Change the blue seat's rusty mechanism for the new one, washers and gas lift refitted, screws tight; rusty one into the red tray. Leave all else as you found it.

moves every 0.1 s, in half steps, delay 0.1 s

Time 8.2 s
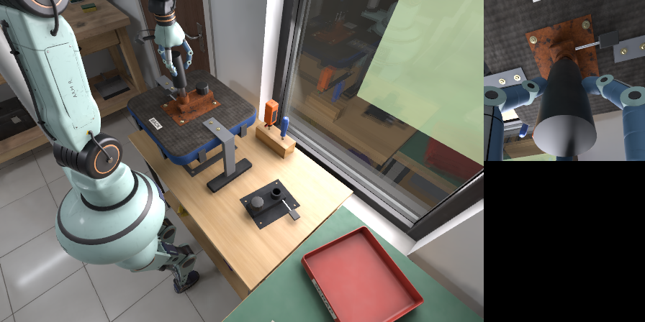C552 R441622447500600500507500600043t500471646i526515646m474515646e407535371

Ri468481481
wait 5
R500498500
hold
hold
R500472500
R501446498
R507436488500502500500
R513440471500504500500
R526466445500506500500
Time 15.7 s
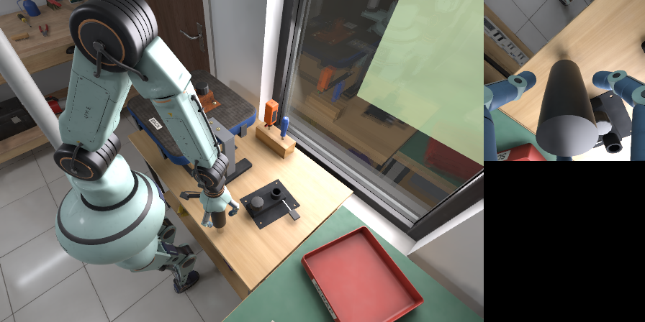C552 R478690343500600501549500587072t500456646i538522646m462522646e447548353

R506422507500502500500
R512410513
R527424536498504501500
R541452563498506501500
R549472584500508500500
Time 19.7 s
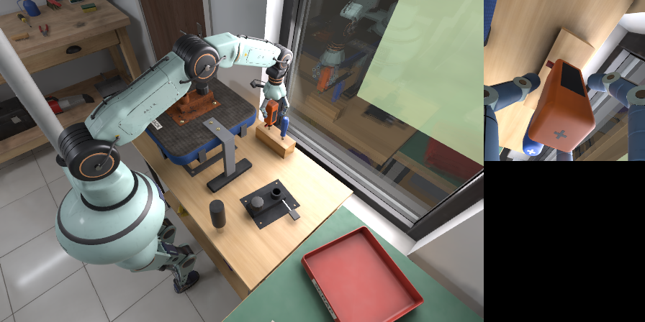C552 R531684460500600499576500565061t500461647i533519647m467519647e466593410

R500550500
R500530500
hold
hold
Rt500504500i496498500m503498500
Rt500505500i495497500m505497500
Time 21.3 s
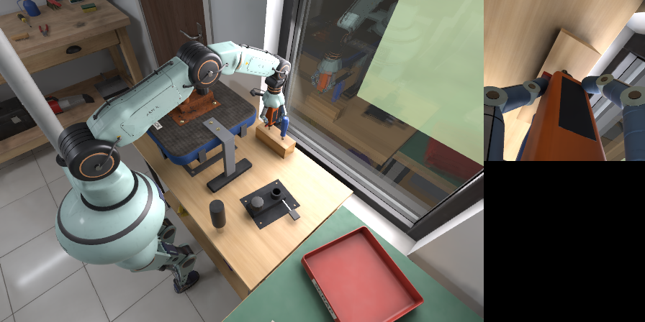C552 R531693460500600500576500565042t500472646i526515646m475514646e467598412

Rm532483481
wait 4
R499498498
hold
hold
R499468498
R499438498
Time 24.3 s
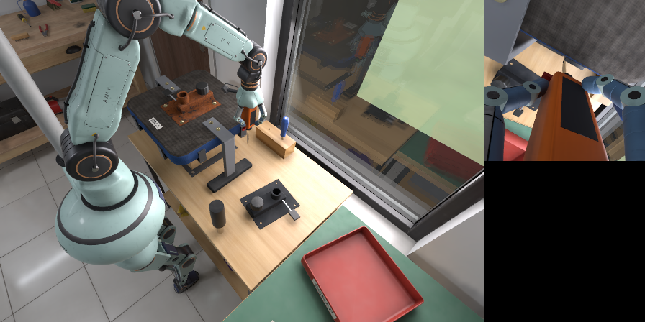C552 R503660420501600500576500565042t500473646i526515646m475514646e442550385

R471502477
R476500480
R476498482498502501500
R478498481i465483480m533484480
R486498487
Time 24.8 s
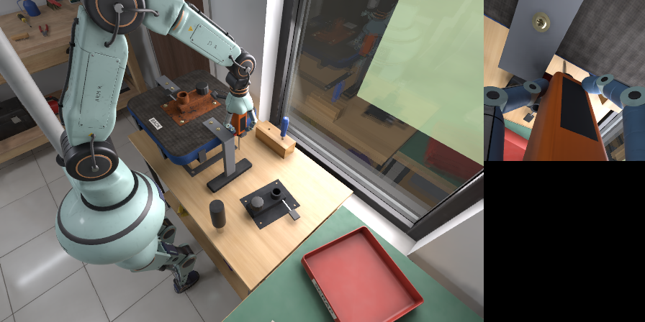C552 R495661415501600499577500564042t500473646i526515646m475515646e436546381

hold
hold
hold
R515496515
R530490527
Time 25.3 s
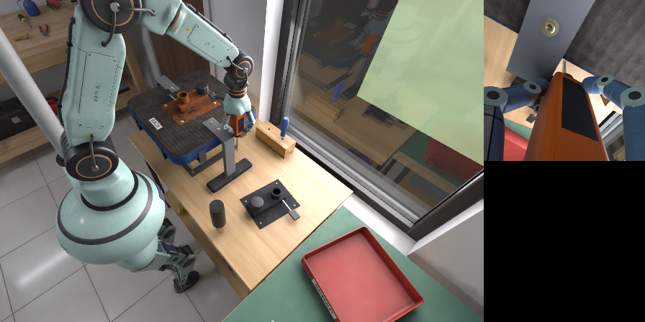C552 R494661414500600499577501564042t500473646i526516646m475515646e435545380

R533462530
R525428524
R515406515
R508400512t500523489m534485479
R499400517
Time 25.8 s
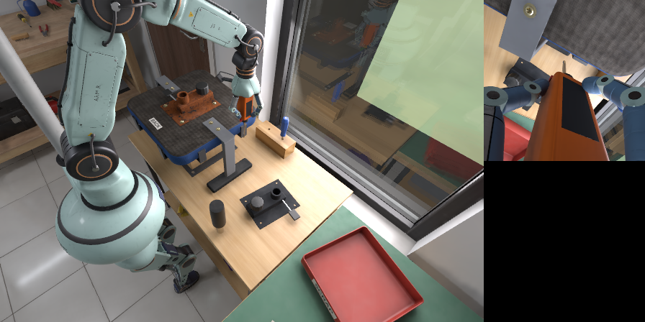C552 R501645420500600499577501564042t500473645i526516646m475515646e435545381

R487406529
R464428548
R445456563
R435472570
R431480573
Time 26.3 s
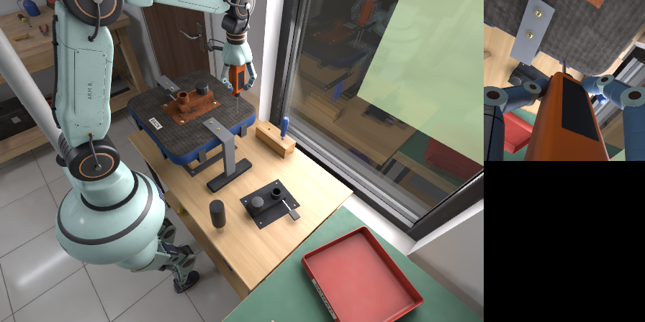C552 R492626432500600498577501564042t500473645i526516646m475515646e427542380

R431484571
R431486571501498502500
R435502570
R441520564
R464534541
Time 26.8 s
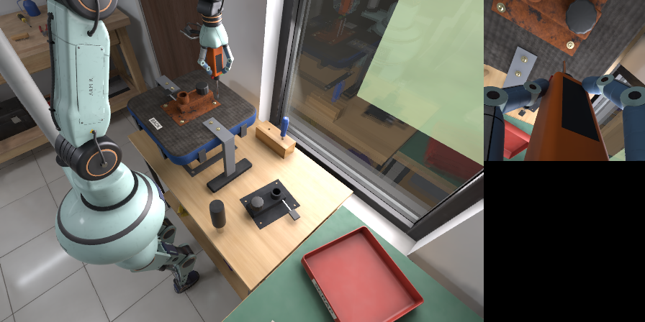C552 R474625451500600498576501565042t500473645i526516646m475515646e422542385

R484536517
R495524504
hold
hold
hold
R503502497
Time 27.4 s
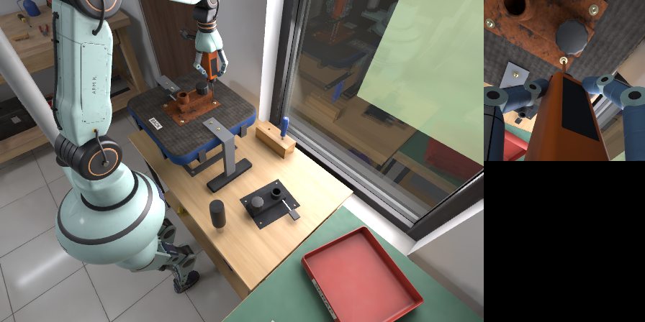C552 R470631455499600498576501565042t500473645i526516646m475515646e422543389

R505504495
R503504497
R502504499
R500508500t500522490i464483479m534485479
R499512498
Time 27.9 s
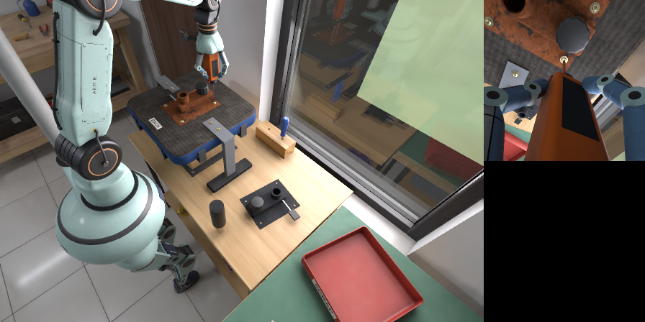C552 R471632455499600499576501565042t500473645i526516646m475515646e422543389

R499514498
R500514500
R500514500
Ri465484481m534485480
hold
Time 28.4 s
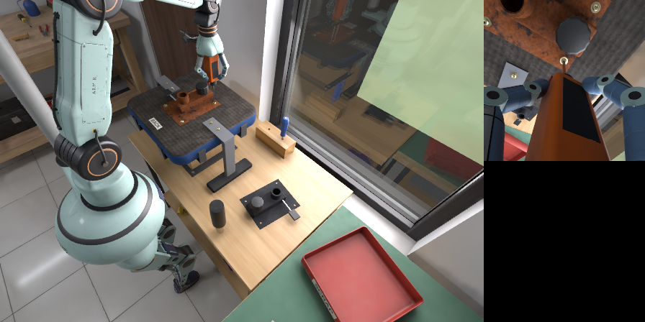C552 R471633455500600499576501565041t500474645i526516646m475515646e423543389

hold
hold
hold
Rt500524489i467480481m531481482
hold
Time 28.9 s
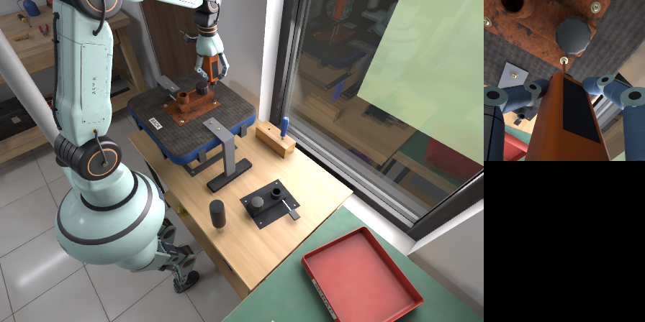C552 R471633455500600499576501565041t500474645i526516646m475515646e423543389

hold
R500514500
hold
hold
hold
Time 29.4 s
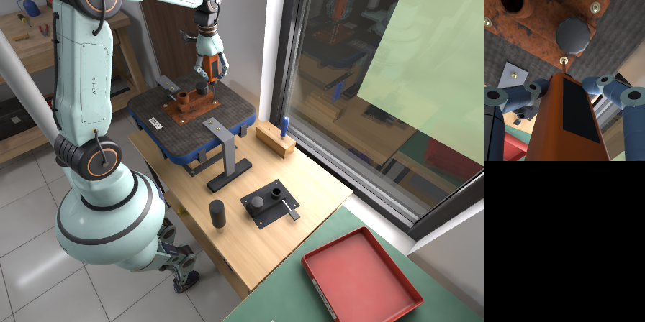C552 R471633455500600499576501565041t500474645i526516646m475514646e423543389

hold
R501514502
hold
hold
hold
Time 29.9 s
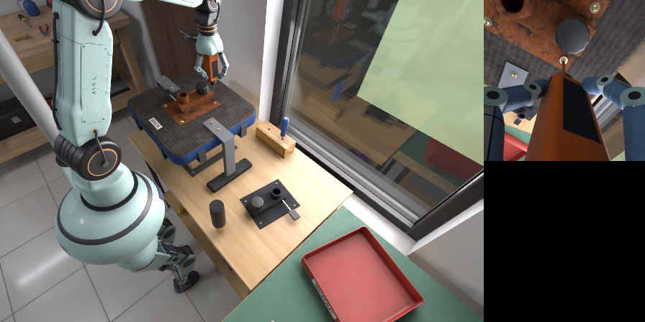C552 R471633455500600499576501565041t500474645i526515646m475514646e423543389

R500514500
hold
hold
hold
hold
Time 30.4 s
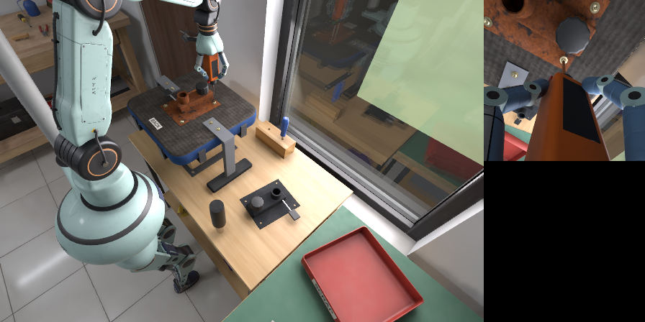C552 R471632455500600499576501565041t500474645i526516646m475514646e423543389

R500514500
hold
hold
hold
R500502500
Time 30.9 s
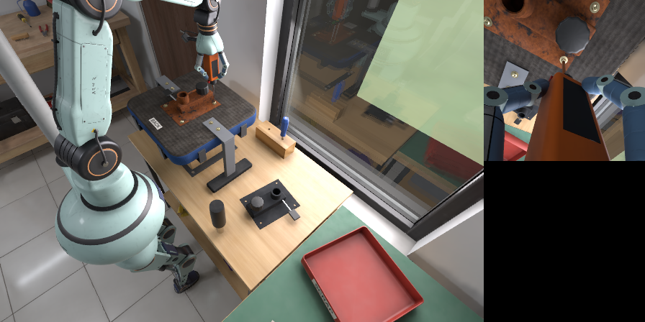C552 R471632455500600499576501565041t500474645i526515646m475514646e423543389

R500492500
R500484500
R501478502
R504478513
R507484531
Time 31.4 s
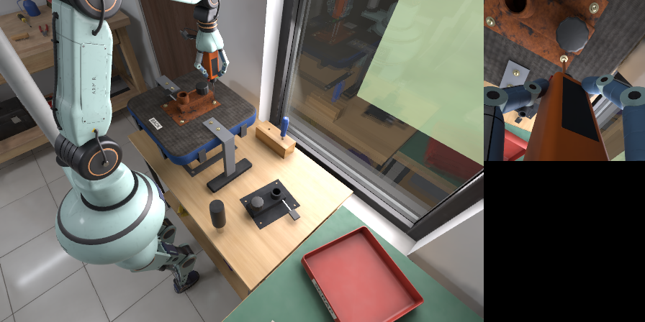C552 R471630455499600499576501565041t500473646i526515646m475514646e422543389

R503494555501500498500
R496502574
R472502577
R449502570
R432504546
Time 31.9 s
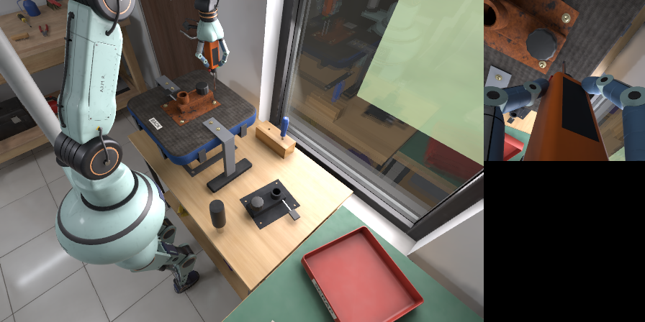C552 R469628470500600499576501565041t500473646i526515646m475514646e425548398

R427508523
R438508503
R453508495
R477506494
R493500498
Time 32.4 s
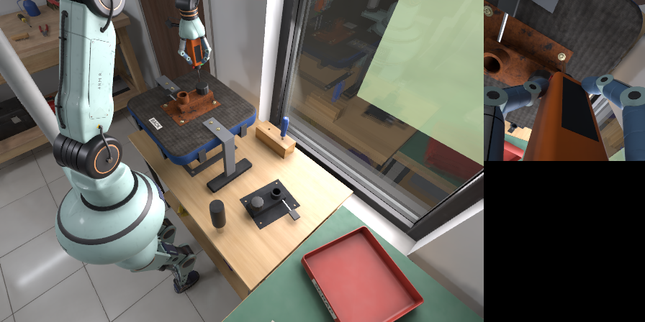C552 R453630476501600499576500565041t500473646i526515646m475514646e419547400

hold
hold
R501502496
R501504496
R501504498
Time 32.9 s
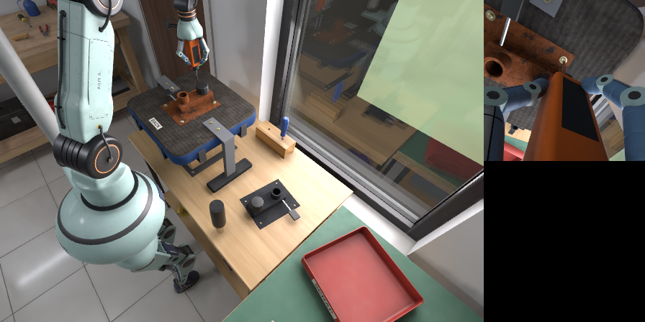C552 R452631476500600499576500565041t500473646i526515646m475514646e418547399

R501506498
R499510498
R500512500
R500514500
R499516498
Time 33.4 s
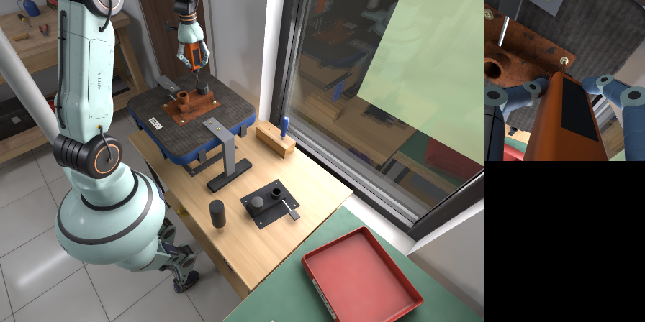C552 R452633475500600499576500565041t500473646i526515646m475514646e419547400

hold
R500516500
hold
hold
hold
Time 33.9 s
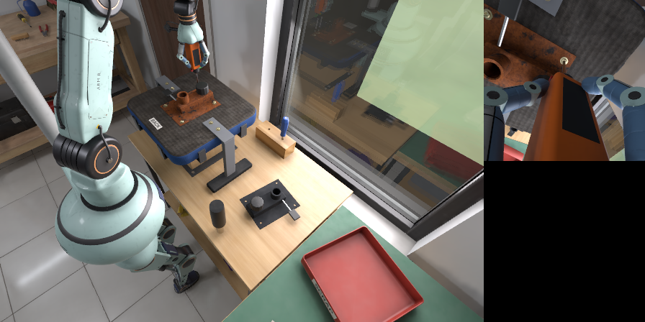C552 R452633475501600500576499565041t500474645i526515646m475514646e419547399

hold
hold
R501516502
hold
hold
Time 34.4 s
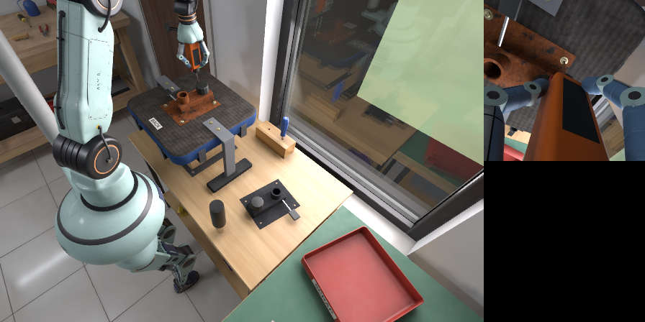C552 R452633475501600500576499565041t500473645i526515646m474514646e419547399

R500516500
hold
hold
hold
hold
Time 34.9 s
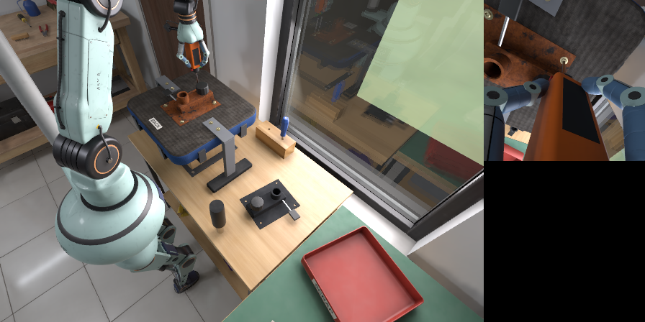C552 R452633475501600500576499565041t500474645i526515646m474514646e419547399

R501516502
hold
hold
R500516500
hold
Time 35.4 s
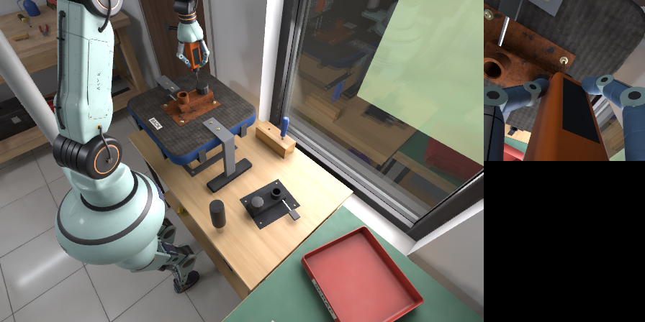C552 R452632475501600500576500565041t500473645i526515646m474514646e419547399

hold
hold
hold
R500516500
hold
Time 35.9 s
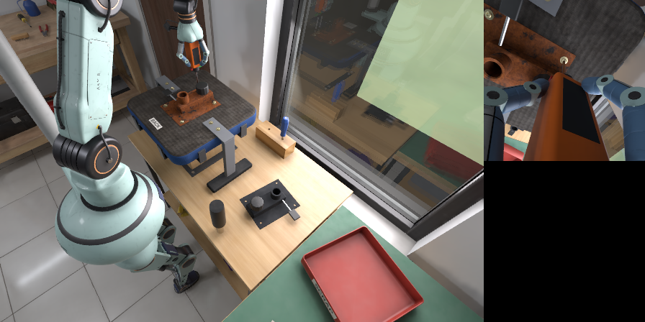C552 R452632475501600500576499565041t500473645i526515646m474514646e419547399

hold
hold
R500504500
R500492500
R500484500
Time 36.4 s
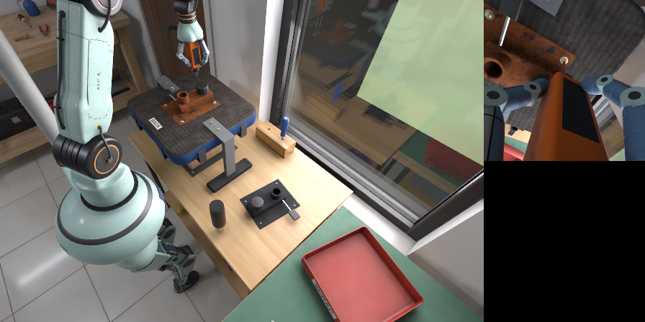C552 R452632475501600500576500565041t500473645i526515646m474514646e419547399

R500476500
R497466497
R490458493
R466466474
R442484456
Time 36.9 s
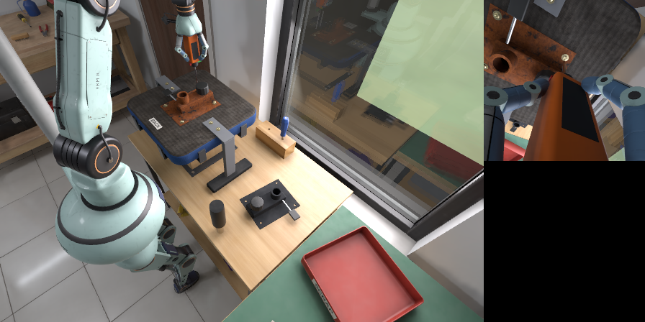C552 R451625475500600499576500565041t500473646i526515646m474514646e417545397

R429494445
R425496442
R425498442499500502500
R426500444
R431506447
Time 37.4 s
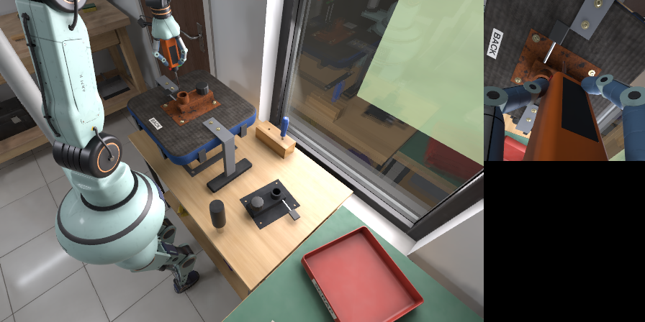C552 R433623461500600500576500565041t500473646i526515646m474514646e408538381

R439516455
R463530473
R487536489
R499524498
hold
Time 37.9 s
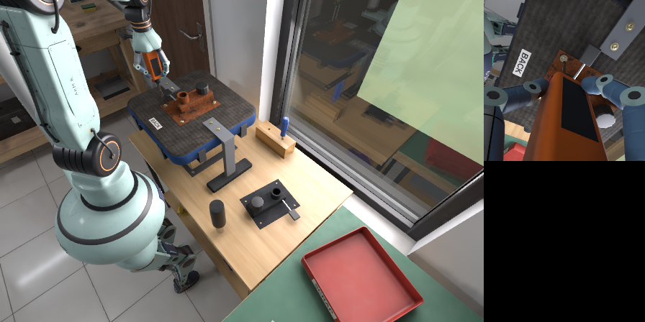C552 R420629451500600499576501565041t500473646i526515646m474514646e405535373

R500500500
hold
hold
R501500498
R501504496
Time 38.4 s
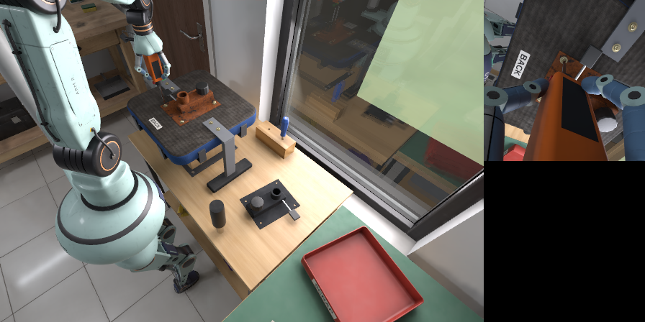C552 R420631452500600499576501565041t500473646i526515646m474514646e405535374

R501504498
R500504500
R500508500
R500514500
R499516498
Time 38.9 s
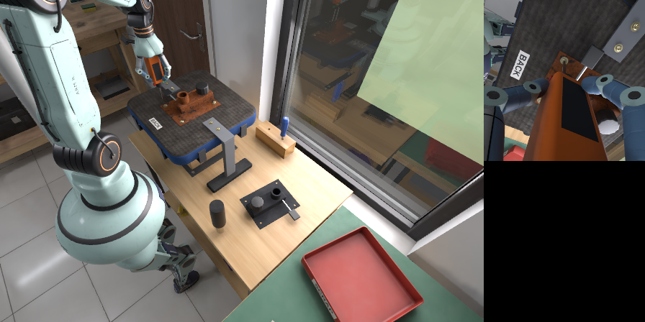C552 R421633451500600499576501565041t500473646i526515646m474514646e405536374

R499514498
R500516500
hold
hold
hold
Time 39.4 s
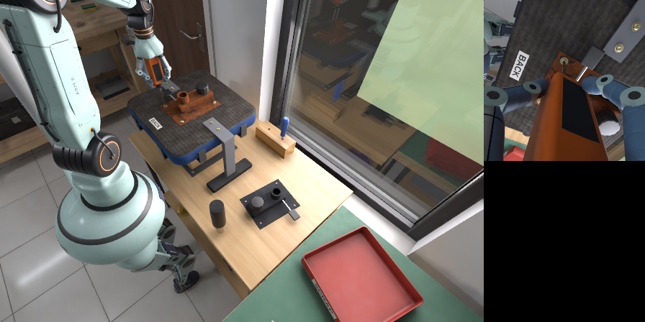C552 R421633451500600500576501565041t500473645i526515646m474514646e405536374

hold
hold
R500516500
hold
R500516500
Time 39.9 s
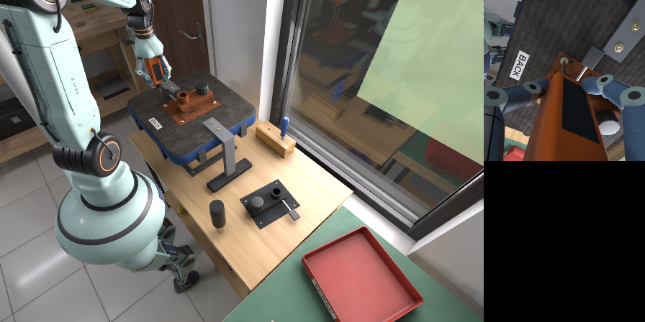C552 R421633451500600500576501565041t500473645i526515646m474514646e405536374

hold
R500516500
R500516500
R500516500
hold
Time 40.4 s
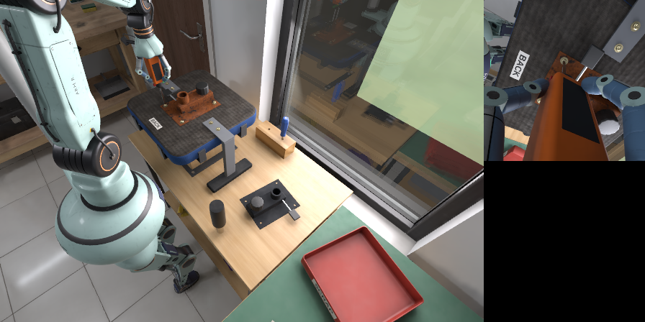C552 R421633451500600500576501565041t500473645i526515646m474514646e405536374

R500516500
hold
R500516500
hold
R500516500
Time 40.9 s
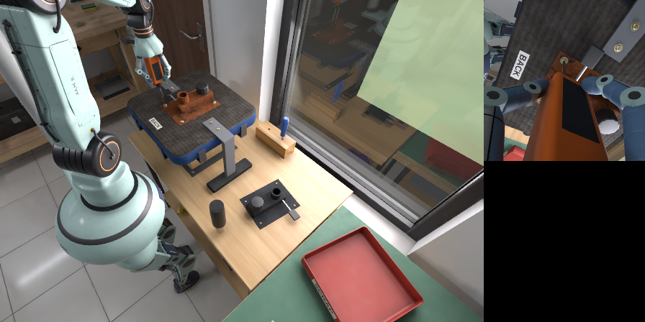C552 R421633451500600500576500565041t500473645i526515646m474514646e405536374

R500516500
hold
R500516500
hold
R500516500
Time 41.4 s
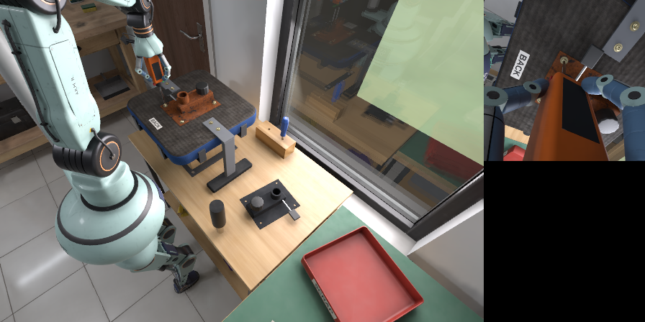C552 R421632451500600500576501565041t500473645i526515646m474514646e405536374

hold
hold
hold
R500514500
hold
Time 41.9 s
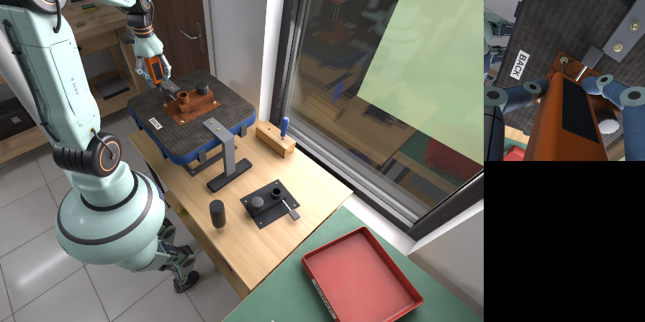C552 R421632451500600500576501565041t500473645i526515646m474514646e405536374

hold
hold
R500502500
R500492500
R500484500
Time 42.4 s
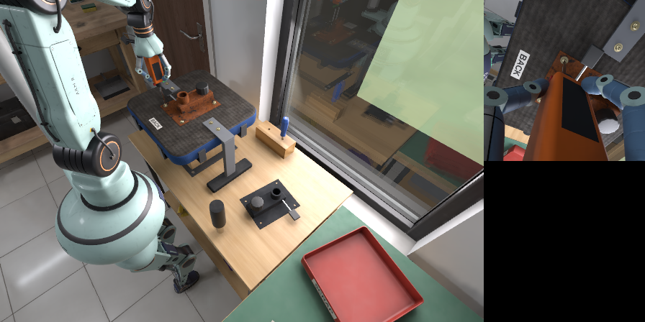C552 R421632451500600499576501565041t500473646i526515646m474514646e405536374

R501478498
R512478484
R527480470
R546488448
R560498431
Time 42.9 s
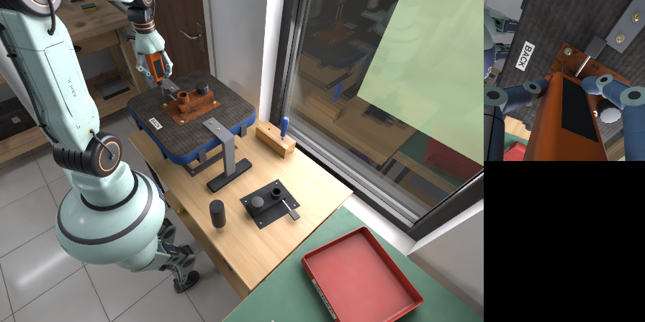C552 R425627447499600499576501565041t500473646i526515646m474514646e404535370

R564502426
R563504428
R547510445
R528516465
R512514484
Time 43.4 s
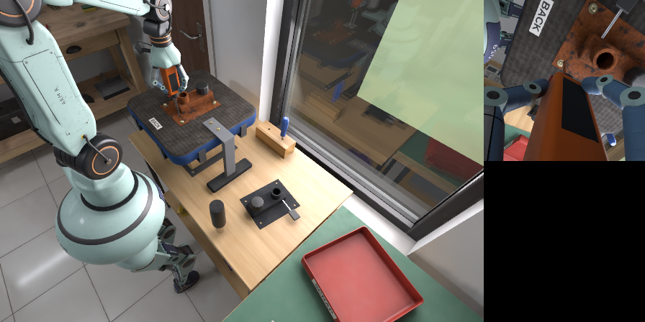C552 R439629429499600500576501565041t500473646i526515646m474514646e402534360

R505504496
hold
hold
R499502496
R500504494
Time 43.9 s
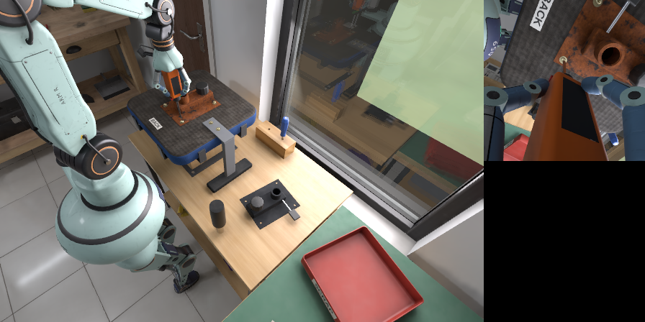C552 R441631428500600499576501565041t500473646i526515646m474514646e401534360

R501504496
R502504499
R500508500
R500512500
R500514500
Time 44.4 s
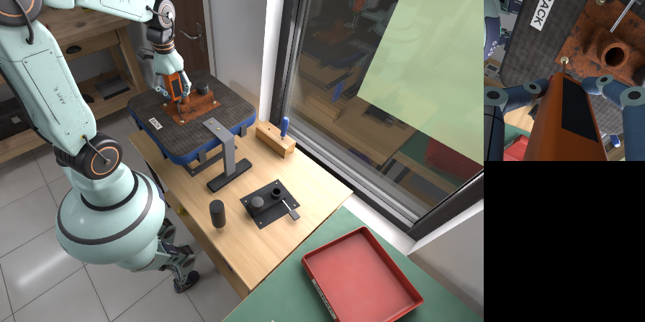C552 R441633427500600499576501565041t500473646i526515646m474514646e402534360

R500514500
hold
R500514500
hold
hold
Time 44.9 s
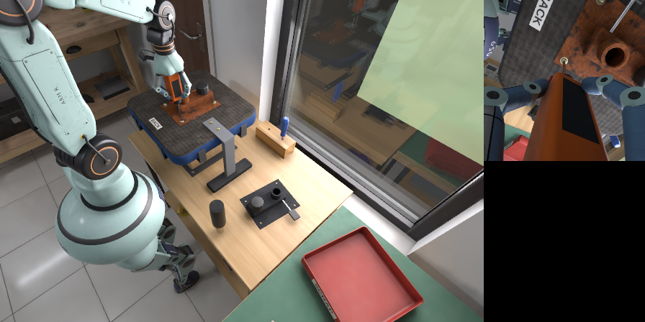C552 R441633427500600499576501565041t500473645i526515646m474514646e402534360

hold
hold
hold
hold
R500514500
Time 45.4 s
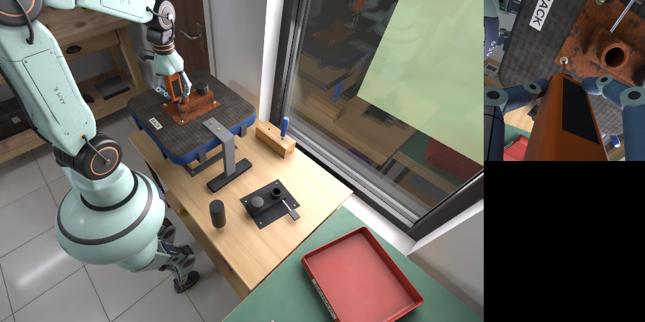C552 R441633427500600499576501565041t500473645i526515646m474514646e402534360

hold
hold
hold
R499514498
hold
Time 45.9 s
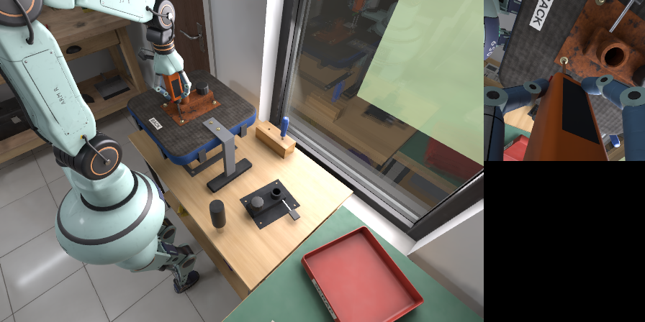C552 R441633427500600499576501565041t500473645i526515646m474514646e402534360

hold
R500514500
hold
hold
hold
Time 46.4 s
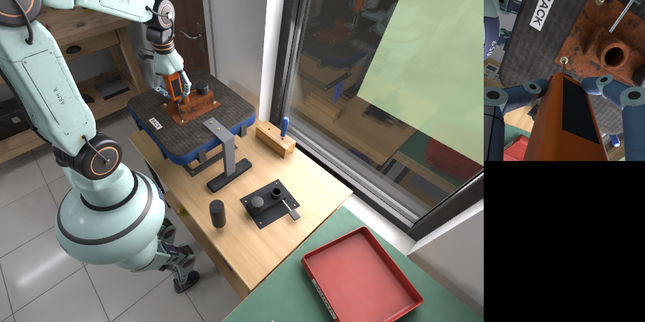C552 R441633427500600499576500565041t500473645i526515646m474514646e402534360

hold
R500514500
hold
hold
hold
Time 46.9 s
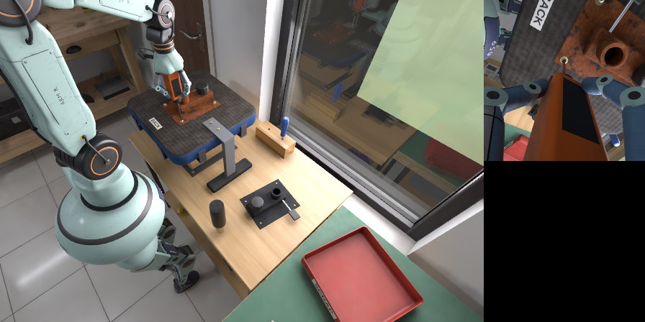C552 R441632427500600499576500565041t500473645i526515646m474514646e402534360

hold
R500514500
hold
hold
hold
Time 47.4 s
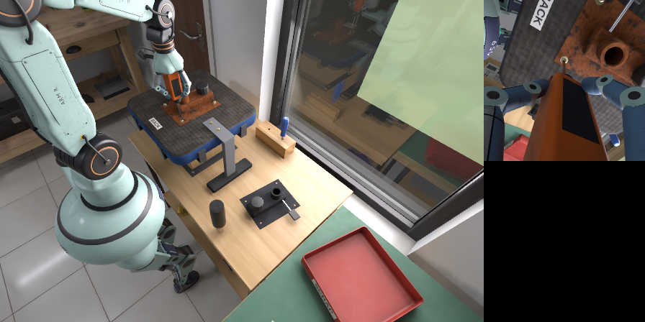C552 R441632427500600499576500565041t500473645i526515646m474513646e402534360

hold
hold
hold
hold
hold
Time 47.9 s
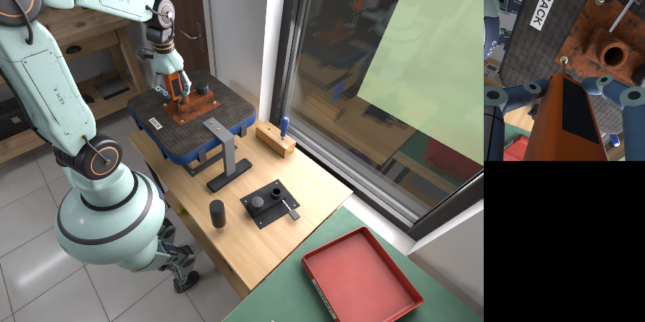C552 R441632427500600499576501565041t500473645i526515646m474513646e402534360

hold
hold
hold
hold
R500512500
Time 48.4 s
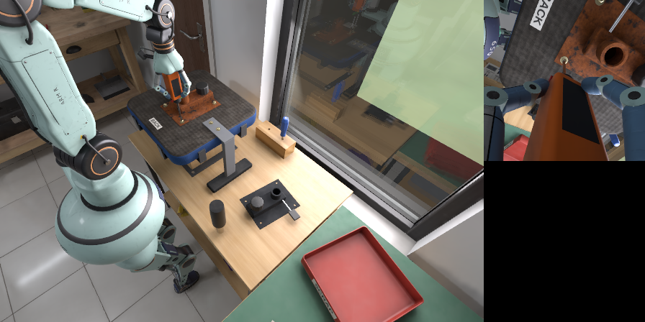C552 R441632427500600499576501565041t500473645i526515646m474513646e402534360

R500502500
R500492500
R500484500
R501478498
R509470487
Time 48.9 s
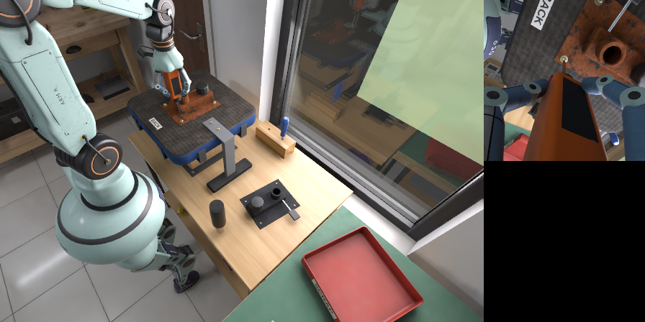C552 R441630427500600499576501565041t500473646i526515646m474514646e401534359

R520464474
R536478452
R553496431
R561506421
R564508418
